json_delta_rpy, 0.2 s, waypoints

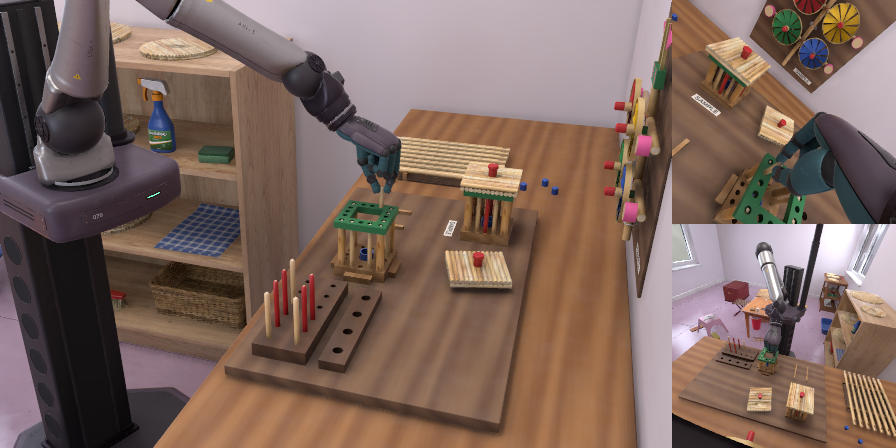R 523 311 169, 8 4 -100, 88 46 10, 0, tips 15 38 124, 16 56 126, 6 44 65, -10 42 58, -22 41 52. Base. Camera 1224 -633 684, -58 68 -45, 76 65 0

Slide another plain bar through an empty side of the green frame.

{"arm": {"position": {"x": -1.0, "y": 0.5, "z": -28.0}, "rotation": {"roll": 0.0, "pitch": -0.1, "yaw": 0.1}, "thumb": {"thumb_x": 1.0, "thumb_y": 8.4, "thumb_z": -2.9}, "index": {"index_x": 1.0, "index_y": -7.7, "index_z": -2.7}, "middle": {"middle_x": -0.1, "middle_y": 0.0, "middle_z": -0.1}, "ring": {"ring_x": -0.2, "ring_y": 0.2, "ring_z": 0.0}, "little": {"little_x": 0.7, "little_y": -0.8, "little_z": 0.7}}, "base": {"forward": -0.2, "left": 0.1, "turn_left": 0.0}}
